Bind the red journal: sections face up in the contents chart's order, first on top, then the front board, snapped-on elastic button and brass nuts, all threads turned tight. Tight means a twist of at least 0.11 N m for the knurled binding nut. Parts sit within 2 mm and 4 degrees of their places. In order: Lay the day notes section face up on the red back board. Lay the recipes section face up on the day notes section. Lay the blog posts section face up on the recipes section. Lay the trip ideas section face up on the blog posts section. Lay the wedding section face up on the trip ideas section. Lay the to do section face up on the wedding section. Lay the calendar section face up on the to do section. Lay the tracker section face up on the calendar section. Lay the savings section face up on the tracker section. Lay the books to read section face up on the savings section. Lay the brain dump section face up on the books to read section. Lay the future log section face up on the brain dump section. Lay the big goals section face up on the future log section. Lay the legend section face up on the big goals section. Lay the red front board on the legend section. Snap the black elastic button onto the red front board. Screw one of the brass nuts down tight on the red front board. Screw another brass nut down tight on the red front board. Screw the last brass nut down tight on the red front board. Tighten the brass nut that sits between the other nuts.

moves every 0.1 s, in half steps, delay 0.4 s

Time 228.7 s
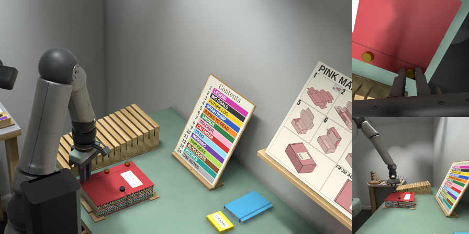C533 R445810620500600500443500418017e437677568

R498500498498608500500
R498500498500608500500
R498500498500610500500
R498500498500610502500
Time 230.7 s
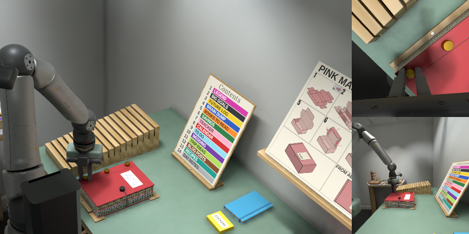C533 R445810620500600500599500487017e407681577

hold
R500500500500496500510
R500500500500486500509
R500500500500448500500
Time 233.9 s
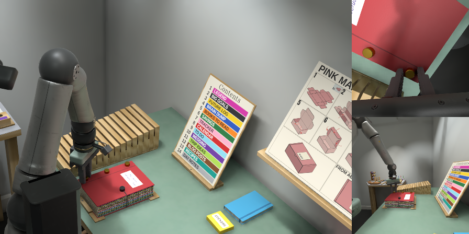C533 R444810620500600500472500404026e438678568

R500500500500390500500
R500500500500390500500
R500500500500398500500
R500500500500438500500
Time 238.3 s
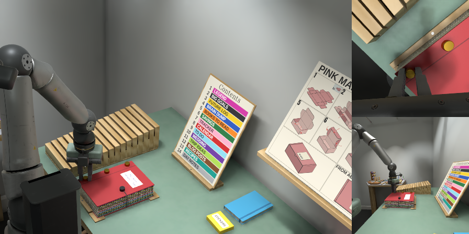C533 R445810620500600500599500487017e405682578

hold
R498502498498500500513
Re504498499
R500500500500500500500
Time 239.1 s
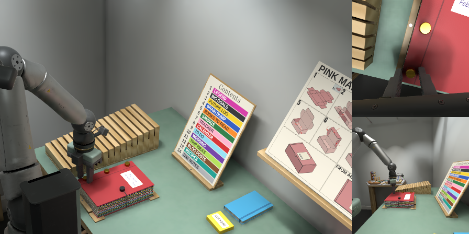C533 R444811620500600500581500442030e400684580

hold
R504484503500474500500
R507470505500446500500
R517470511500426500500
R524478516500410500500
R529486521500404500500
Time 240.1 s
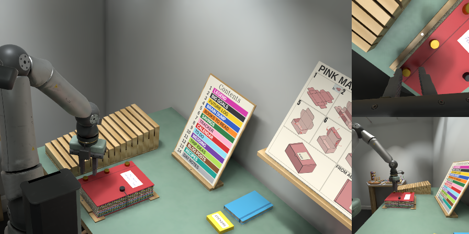C533 R448805622500600500600500492030e406680575

R529506519500404500500
R528512516500406500500
R522518516500414500500
R513526510500440500500
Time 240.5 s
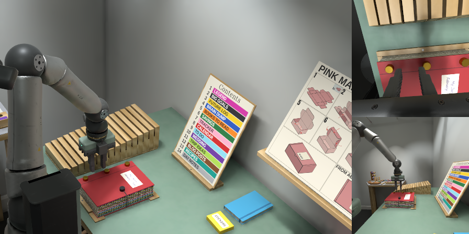C533 R455804627500600500579500562030e415680577

R506530503500468500500
R500520500500486500500
hold
hold
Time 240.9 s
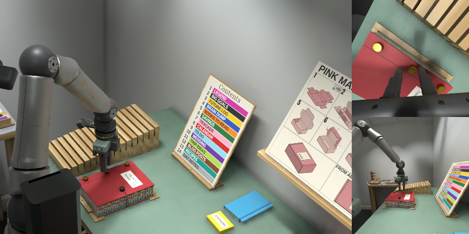C533 R461806630500600500519500598030e423682581

hold
R500500500500504500480
R500500500500516500500
R500500500500554500500
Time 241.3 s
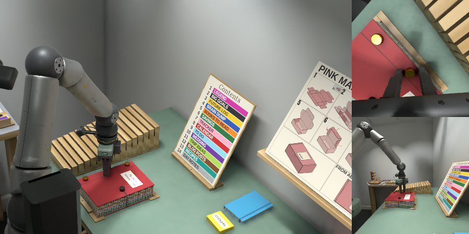C533 R462810631500600500504500600030e425684583

R500500500500592500500
R500500500502608500500
R500500502502612500493
R502500502500612500500
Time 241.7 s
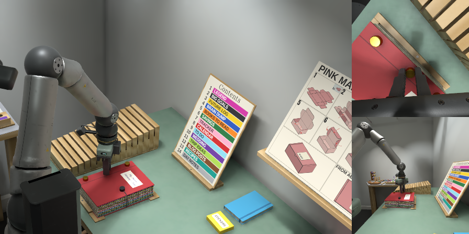C533 R462810631500600500515500599017e425684583

R502500502498612500500
R502500500500612498500e465514517
R502500500500612498500
R502500500500612500500
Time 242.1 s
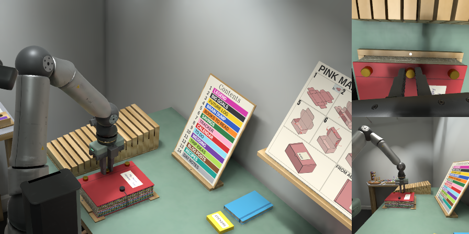C533 R461810631500600500583500556017e418686586

R502500500500606500500
R500502500500566498500
hold
hold
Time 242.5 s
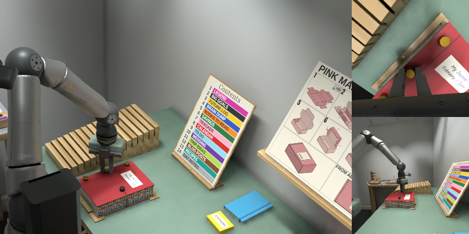C533 R461810631499600500597500475018e410689590

hold
R500502498500502502513
hold
R500500500500500500500
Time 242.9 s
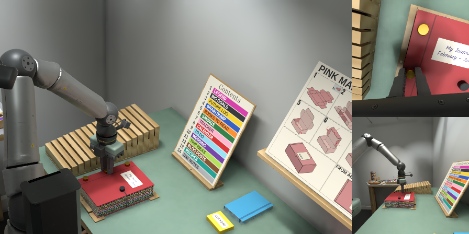C533 R462810631500600500579500439017e404692593

hold
R500500500
hold
hold
R500500500500500500480
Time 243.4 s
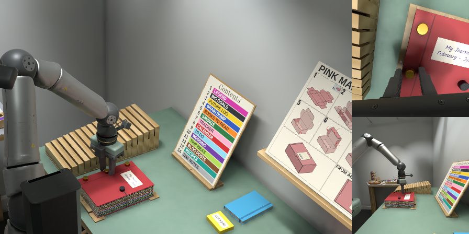C533 R462810631500600500579500439030e405692593

hold
hold
hold
hold
R500500500498500500493
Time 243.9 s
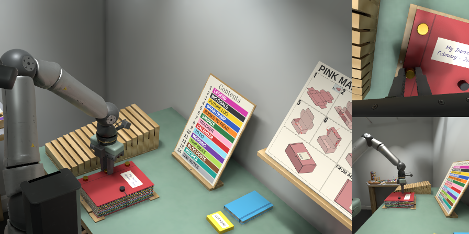C533 R461810631500600500579500439017e405692593

hold
R500500500500504500500
R500500500500506500500
R500500500500508500500
R500500500500498500500
hold
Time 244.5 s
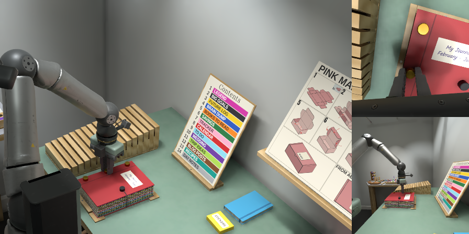C533 R461810631500600500579500439017e405693593

hold
hold
hold
R500500500500500500528
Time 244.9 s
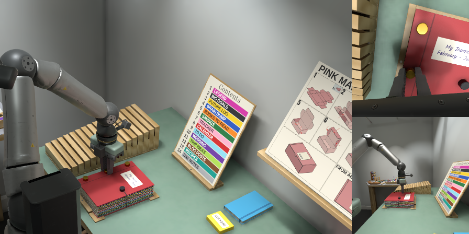C533 R461810631500600500579500438017e404693593

hold
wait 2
R500492500
R500466500
R500436500
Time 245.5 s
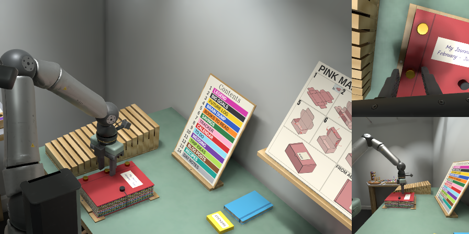C533 R461810631500600500579500438045e404693593

R500406500
R500396500e478468448
R500412500e473484465
R498440500e474496482
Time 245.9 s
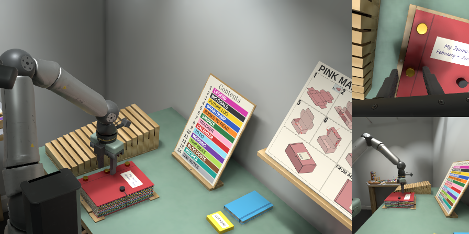C533 R462807631500600500578500438045e404691591

R500470500e485500494
hold
hold
hold
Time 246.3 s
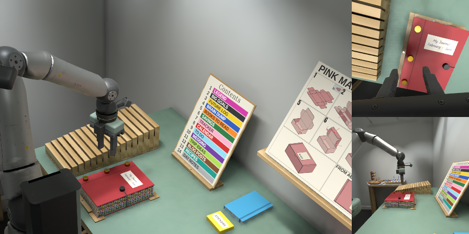C533 R462787631500600500579500438045e400685581

hold
hold
hold
hold
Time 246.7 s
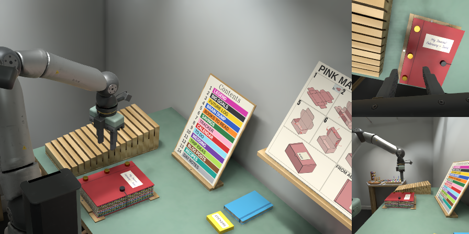C533 R462783631500600500579500438045e398685580

hold
hold
hold
hold
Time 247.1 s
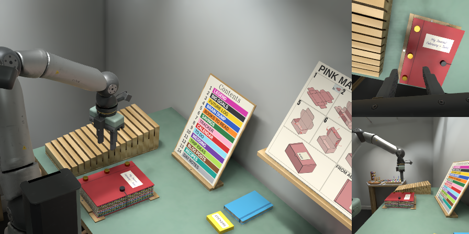C533 R462783631500600500579500438045e398685580

hold
hold
hold
hold
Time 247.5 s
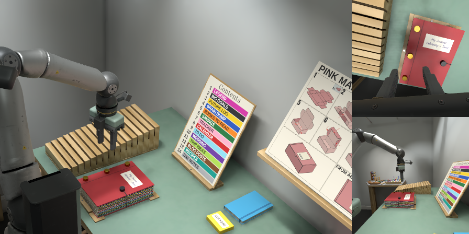C533 R462783631500600500579500438045e398685580

done
